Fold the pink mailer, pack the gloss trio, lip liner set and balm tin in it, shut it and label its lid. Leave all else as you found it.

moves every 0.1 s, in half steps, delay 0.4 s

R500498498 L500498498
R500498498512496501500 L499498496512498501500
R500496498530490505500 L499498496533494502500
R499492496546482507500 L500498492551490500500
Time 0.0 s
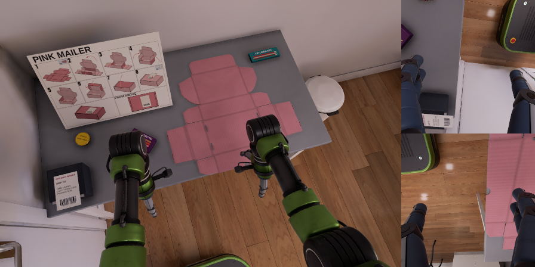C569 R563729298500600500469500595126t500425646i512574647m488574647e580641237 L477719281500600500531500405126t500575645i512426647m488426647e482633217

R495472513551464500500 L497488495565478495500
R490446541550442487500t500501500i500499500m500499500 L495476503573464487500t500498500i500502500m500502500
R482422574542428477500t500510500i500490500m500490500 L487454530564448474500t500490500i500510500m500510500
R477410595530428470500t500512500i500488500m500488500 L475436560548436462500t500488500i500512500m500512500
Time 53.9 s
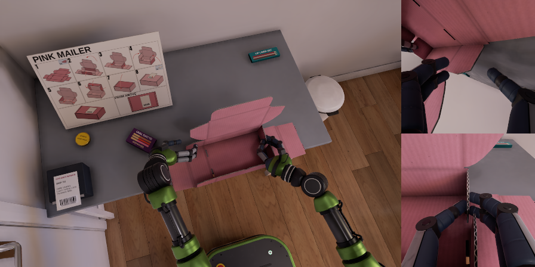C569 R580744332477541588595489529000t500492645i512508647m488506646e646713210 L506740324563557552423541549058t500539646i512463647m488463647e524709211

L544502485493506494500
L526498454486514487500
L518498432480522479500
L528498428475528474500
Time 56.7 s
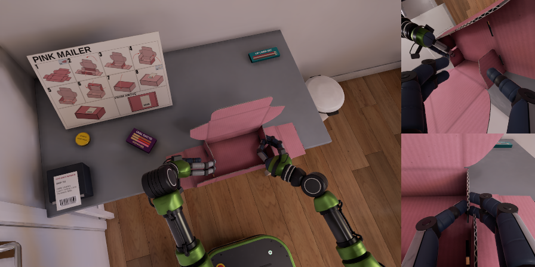C569 R580744332477541588595489529000t500493644i512508647m488506646e646713210 L523728305578553533438570534057t500538646i512463647m488463647e526711207

L506592481458462487500
L487584530475478493500
L476554566
L475528587
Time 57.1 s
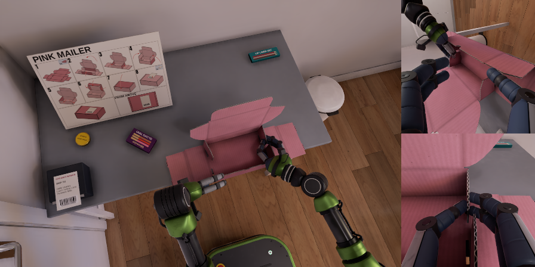C569 R580744332477541588595489529000t500493644i512508647m488506646e646713210 L529723289572557539440580494057t500538646i512463647m488463647e532713197

L497512591500500500500
L522506589
L554506573
Rt500520489i500470481 L577506551
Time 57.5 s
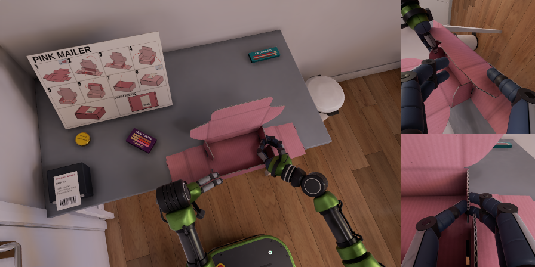C569 R580744332477541588595489529000t500493644i512508647m488506646e646713210 L527737292569560540448580469057t500538646i512463647m488463647e532713197

L592508518
L592508489
L573506473
L549502472
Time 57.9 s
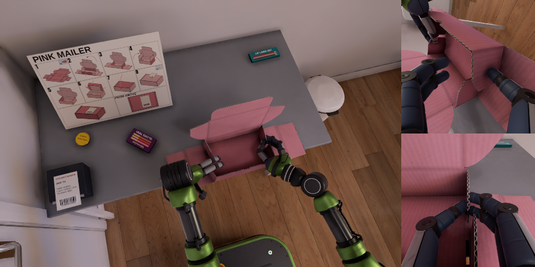C569 R580744332478541588595489529000t500493644i512508647m488506646e646713210 L531739305569560540448580469057t500538645i512463647m488463647e528711208

L525500481
L506500491
L475500513
L450500532
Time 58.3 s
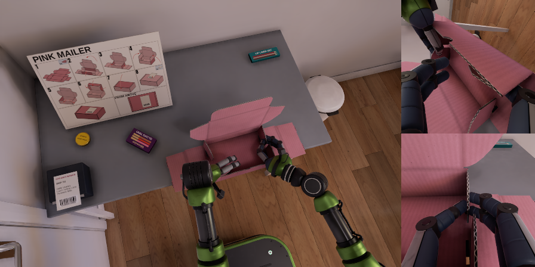C569 R580744332477541588595489530000t500492644i512507647m488506646e646713210 L545740305569561540448580469058t500539645i512463647m488463647e532711206

L450500532
L467500520
hold
hold
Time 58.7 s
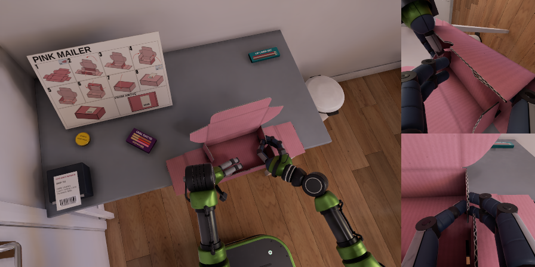C569 R580744332476541588595490531000t500492644i512507647m488505646e646713210 L545740304569560540448580470057t500538646i512463647m488463647e533712204

hold
L468502495
L435506486
L412502471
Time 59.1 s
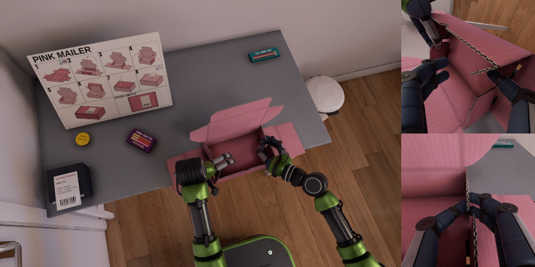C569 R580744332476541588595489531000t500492644i512507647m488505646e646713210 L539740308569560540448580470057t500538646i512463647m488463647e531711209

L413494457500498498500
L430482446499486485500
L451476443497472467500
L481476447494448440500
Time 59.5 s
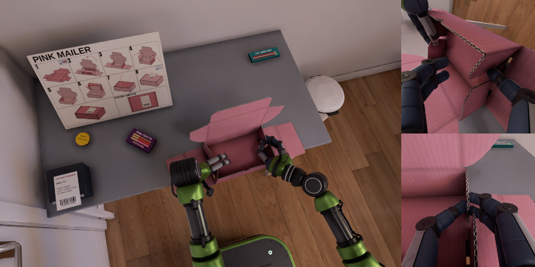C569 R580744332476541588595489531000t500492644i512507647m488505646e646713210 L534741307569560540448580470057t500538646i512463647m488463647e530711209

L506480454493430419500
L512484462489418406500
L503486468487412399500
L482490472485412397500
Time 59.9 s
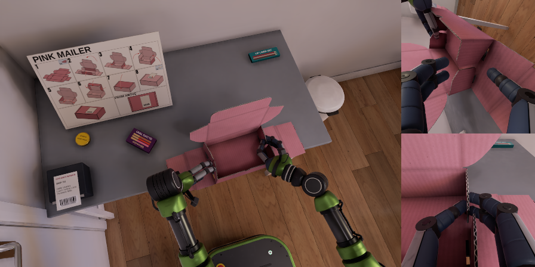C569 R580744332476541588595489531000t500492644i512507647m488505646e646713210 L522738299571553546460584465057t500538646i512463647m488463647e528711205

L461494471483412396500
Ri500470480m500488495 L441500469482414394500
L426508464482416392500
L413520459484418390500
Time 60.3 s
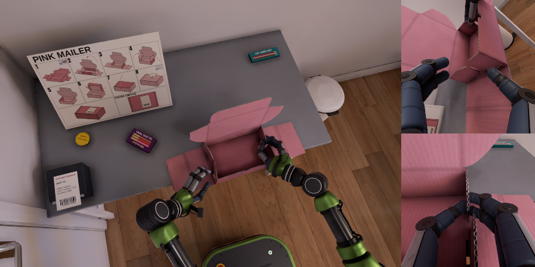C569 R580744332476541588595489531000t500492644i512507647m488505646e646713210 L523735293562521576525586456057t500538646i512463647m488463647e533713191

L402534453484420390500
L397552447487422389500
L397570444490426392500
L408590444494434401500
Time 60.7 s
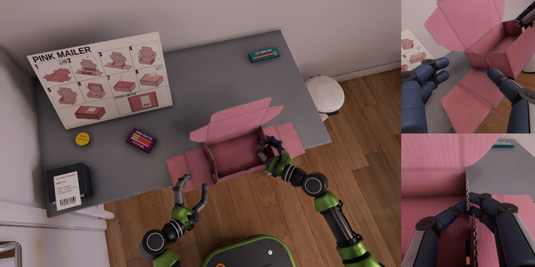C569 R580744332476541588595489531000t500492644i512507647m488505646e646713210 L513734289525504597584548476057t500538646i512463647m488463647e543713180

L424606451497444416500
L454618468499462445500
L478616487
L495584497
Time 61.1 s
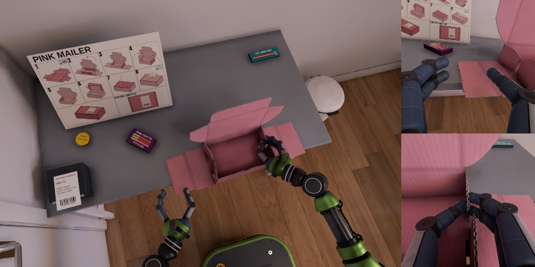C569 R580744332476541588595489531000t500492644i512507647m488505646e646713210 L495743281485509599598488516057t500538646i512463647m488463647e551712175

L500544502
hold
hold
hold
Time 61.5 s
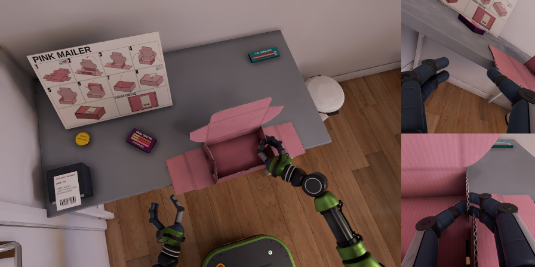C569 R580744332476541588595489530000t500492644i512507647m488505646e646713210 L487761276469516594585460535057t500538646i512463647m488463647e551712177

L518500512
L533500525
L547500537
L547496537498500498500
L537472528495502495500
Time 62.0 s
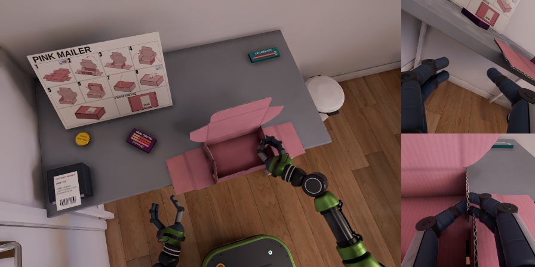C569 R580744332476541588595489531000t500492644i512507647m488505646e646713210 L487765276469516594584460535057t500538646i512463647m488463647e548712179

L525444518492504488500
L518424510487508483500
L518416510485512476500t500501500i500499500m500499500
L523418515480518469500
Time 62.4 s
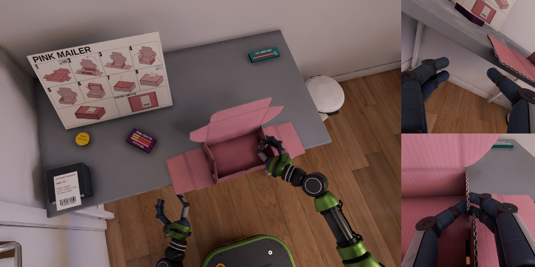C569 R580744332476541588595489530000t500492644i512507647m488505646e646713210 L493765280469517593584460536057t500538646i512463647m488463647e548712176

L528422522477522464500t500502500
L532430533474526458500i500499500m500499500
L534440544475530456500t500502500
L533454556477530454500t500502500
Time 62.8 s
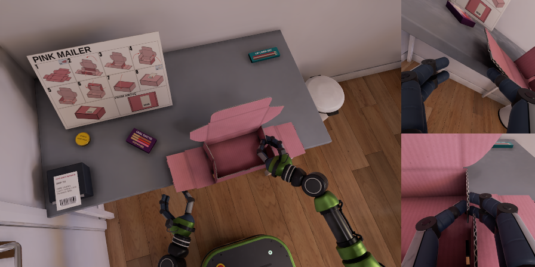C569 R580744332477541588595489530000t500492644i512507647m488505646e646713210 L497755283474525593582455535057t500538646i512463647m488463647e552711171

L533468566481528455500
L532478570484526458500t500502500
L534482571490522461500
L533486564494518470500
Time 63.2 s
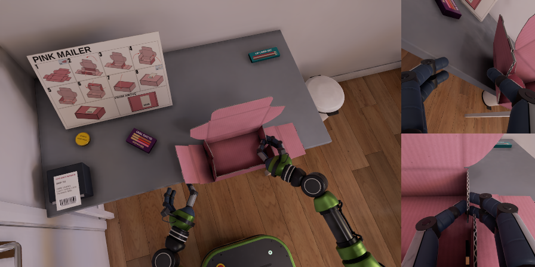C569 R580744332478541588595489529000t500492644i512507647m488505646e646713210 L502744288493541591575442532059t500538645i512462647m488462646e551711171

L533490558499512477500
L532494554504508482500
Rt500520490i500469479m500489495 L532494552505506485500t500502500i500499500m500499500
L534496552505506487500
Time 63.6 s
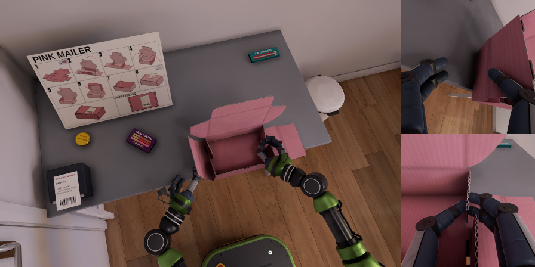C569 R580744332478541588595489529000t500492644i512507647m488505646e646713210 L508739298518548586564428527060t500540645i512462647m488462646e541713180

L536494551504506491500
L539496549501508494500
L541494548500508500500t500502500i500498500m500498500
L546492543496506507500
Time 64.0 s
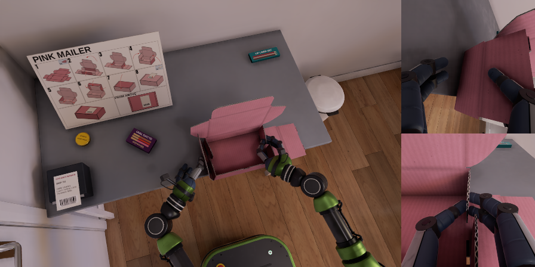C569 R580744332478541588595489529000t500492645i512507647m488505646e646713210 L513738308529545584556421523060t500540645i512462647m488462646e536713187

L548486535495504515500t500505501
Rt500521489m500491496 L539490520
hold
L510498502t500502500
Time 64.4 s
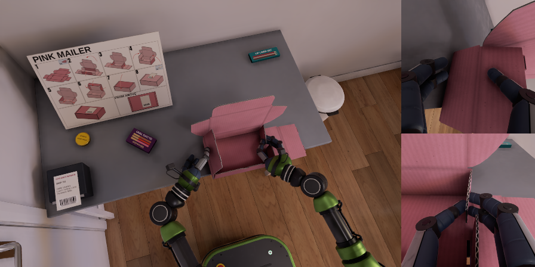C569 R580744332478541588595489529000t500492645i512508647m488504646e646713210 L519737316534542584554418520060t500539645i512461647m488461646e533713192

hold
Lt500501500
hold
L507504504498504512500t500496500i500503500m500503500
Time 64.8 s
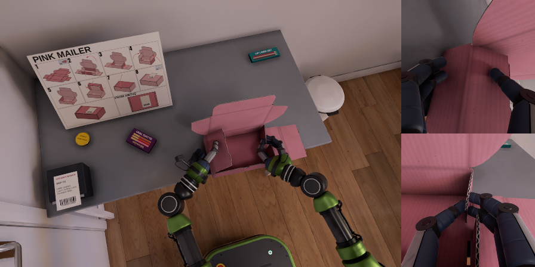C569 R580744332478541589595489528000t500491645i512508647m488504646e646713210 L525736320533546582559422521065t500543646i512460646m488460646e533713193

L516508514491512531500t500495500
L523514519485516550500i500505500m500505500
L523516519482516564500t500495500i500505500m500505500
L519520514482510568500t500495500i500505500m500505500
L515520507484504566500t500495500i500505500m500505500
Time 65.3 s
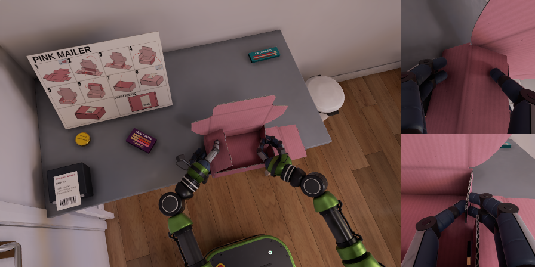C569 R580744332478541589595489528000t500491645i512508647m488504646e646713210 L525736321533547582560422521065t500543646i512460647m488460646e533713194

L509520504487500563500t500499500i500501500m500501500
L506518501490500555500t500495499i500503499m500503499
L504518501492500549500
L502516498495500542500t500494499i500504499m500504499
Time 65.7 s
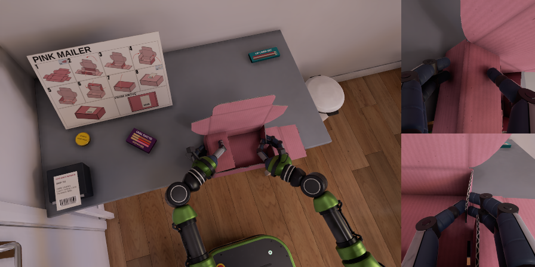C569 R580744332478541589595489528000t500491645i512508647m488504646e646713210 L529738323522562575582446520054t500538646i512466647m488466646e532713197

L500516498496498538500i500504500m500504500
L500516498497500534500t500496500m500504500
L500514498495500532500t500496500i500503500m500503500
L500514498495500532500t500496500i500503500m500503500
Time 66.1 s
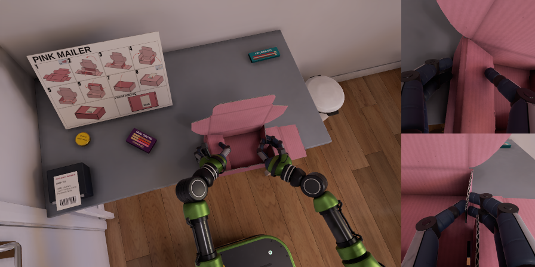C569 R580744332478541589595489528000t500491645i512508647m488504646e646713210 L529742324501570571595476522047t500533645i512469646m488469646e534713197

L498512498t500496500i500503500m500503500
L495510497500500508500i500503500m500503500
L491508496504500493500t500497500i500503500m500503500
L488506498506500483500t500497500i500503500m500503500
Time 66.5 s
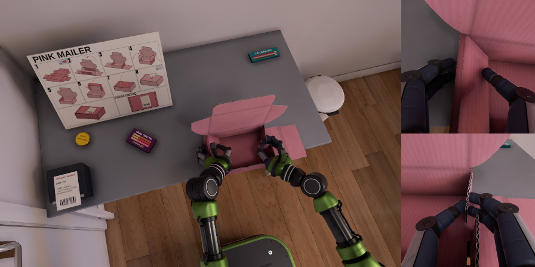C569 R580744332478541589595489528000t500491645i512508647m488504646e646713210 L529744324486570570597496523039t500529644i512473646m488473646e535713196

L488506498507500479500t500497500i500503500
L488504498505500478500t500495500i500503500m500503500
L490502498504500480500t500494499i500504500m500504500
L492498498504498482500t500493498i500504499m500504499
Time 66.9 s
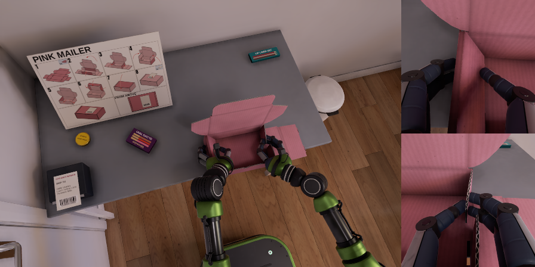C569 R580744332478541589595489528000t500491645i512507647m488504646e646713210 L529746323481570569597504523032t500526644i512476646m488476646e535713196

L494496501505498485500t500492498i500505499m500505499
L496494501505498485500t500492498i500505499m500505499
L498494502505500487500t500492498i500505499m500505499
L498494500505500487500t500492498i500505499m500506499
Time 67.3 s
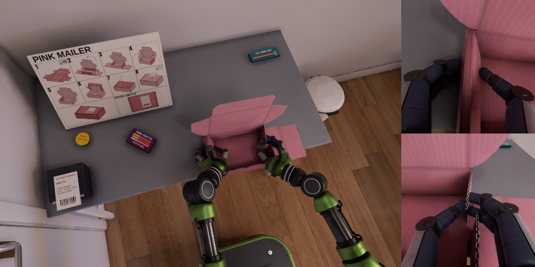C569 R580744332478541589595489529000t500491645i512507647m488504646e646713210 L527747323489570571597492523027t500524645i512480646m488480646e534713195

L498494500504500489500t500492498i500505499m500508498
Lt500492498i500506499m500509498
Rm500492496 L500496500501500496500t500492497i500507498m500511497
Lt500492497i500508497m500512496
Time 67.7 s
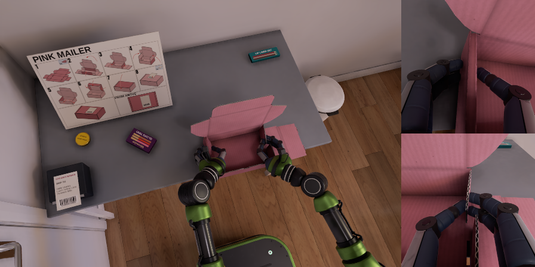C569 R580744332478541588595489529000t500492645i512507646m488504646e646713210 L527746323495569573596483523018t500519644i512485645m488483645e534713195

Lt500492497i500508497m500513496
L504498499t500492497i500508497m500513495
Lt500492497i500509497m500514495
Rt500519490i500472482m500494498 Lt500492497i500509497m500514495
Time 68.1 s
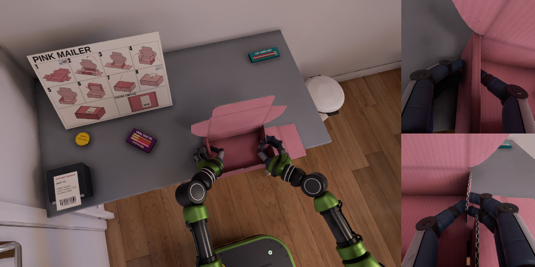C569 R580744332478541588595489529000t500492645i512507647m488504646e646713210 L526746323498568574595478523010t500514643i512488645m488485645e534713195

R500512498501498496500t500516492i500475485m500497499 L503498503501500506500t500491496i500510496m500515494
R500510498497498495500t500514494i500477488m500498500 L503498507503498515500t500492497i500510496
R500506498495498495500t500512495i500479489m500499500 L502498511504496519500t500493498i500508497m500513495
R500504500493500496500i500480490 L502498511504496521500t500494499i500507498m500512496
R500502500493498496500t500510495i500481490 L500498508503496515500t500495498i500506498m500510496
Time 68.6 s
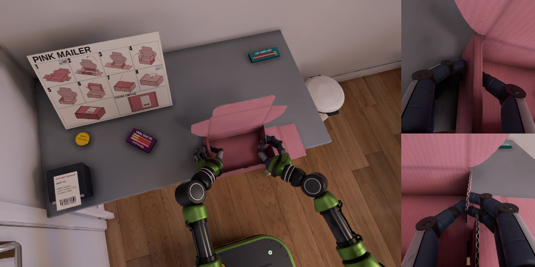C569 R580744332477541589595489529000t500492645i512507647m488505646e646713210 L526746323498568574595478523005t500511642i512490644m488486645e534713195

R498500500493498496500t500510496i500482491 Lt500495498
Lt500497499i500505498m500509497
Rt500509496 Lt500498499m500508497
Ri500483492m500499499 Li500504498
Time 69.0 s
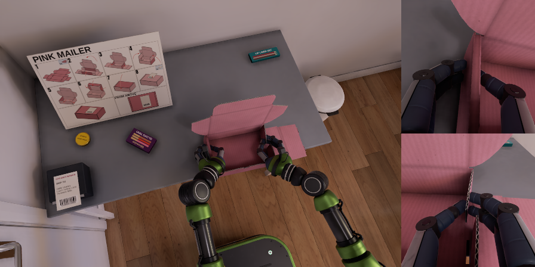C569 R580744332478544587595489530000t500491645i512508647m488506647e646713210 L526746325491566574596486524005t500511643i512490645m488488645e534713195

Lt500497499i500505498m500509497
hold
hold
R500504498 L502498500500502500500t500495499i500506498m500509496
